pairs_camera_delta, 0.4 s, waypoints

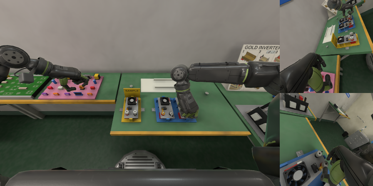R 234 103 494, 0 64 77, 50 67 -56, 12, tips 17 28 106, 17 67 108, 6 44 74, -10 41 65, -21 40 59. L -303 -24 472, 0 64 76, -82 44 -37, 15, tips 17 -26 106, 17 -68 108, 6 -44 74, -10 -40 66, -21 -39 60. Base. Head 0 50. Camera 495, 0 -64 -77

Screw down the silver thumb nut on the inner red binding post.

R: position x=+0 y=+1 z=+0 rotation rx=-0.1 ry=-21.9 rz=-26.1 grip=+1 thumb thumb_x=+0 thumb_y=+0 thumb_z=+0 index index_x=+0 index_y=-1 index_z=+0 middle middle_x=+0 middle_y=+0 middle_z=+0 ring ring_x=+0 ring_y=+0 ring_z=+0 little little_x=+0 little_y=-1 little_z=+1 | L: position x=+0 y=+0 z=+0 rotation rx=+0.1 ry=+0.1 rz=+0.3 grip=+1 thumb thumb_x=+0 thumb_y=+0 thumb_z=+0 index index_x=+0 index_y=+0 index_z=+0 middle middle_x=+0 middle_y=+0 middle_z=+0 ring ring_x=+0 ring_y=+0 ring_z=+0 little little_x=+1 little_y=+0 little_z=+0 | base forward=+0 left=+0 turn_left=+0.0
